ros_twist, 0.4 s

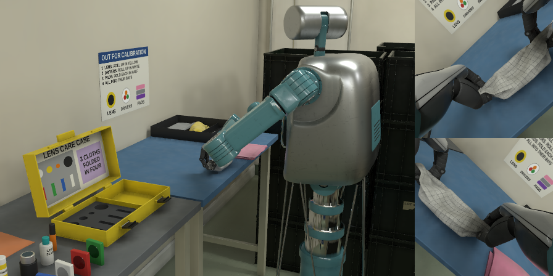R 460 -125 855, 4 7 -100, 99 16 5, 0, tips 16 41 122, 21 58 125, 4 56 124. L 451 57 854, 5 -7 -100, -100 2 -5, 1, tips 17 -41 123, 21 -58 125, 4 -56 124. Base. Camera -371 1689 1462, 44 -86 -26, -89 -46 1

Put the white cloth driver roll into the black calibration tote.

right_twist: {linear: {x: 0.018, y: 0.002, z: 0.035}, angular: {x: 0.00, y: 0.00, z: 0.00}}
right_gripper: {position: 0.000}
right_thumb: {thumb_x: 0.000, thumb_y: 0.000, thumb_z: 0.000}
right_index: {index_x: 0.000, index_y: 0.000, index_z: 0.000}
right_middle: {middle_x: 0.000, middle_y: -0.003, middle_z: -0.001}
left_twist: {linear: {x: 0.019, y: 0.001, z: 0.035}, angular: {x: 0.00, y: 0.00, z: 0.00}}
left_gripper: {position: 0.000}
left_thumb: {thumb_x: 0.000, thumb_y: 0.000, thumb_z: 0.000}
left_index: {index_x: 0.000, index_y: 0.000, index_z: 0.000}
left_middle: {middle_x: 0.000, middle_y: 0.000, middle_z: 0.000}
cmd_vel: {linear: {x: 0.000, y: 0.000}, angular: {z: 0.000}}
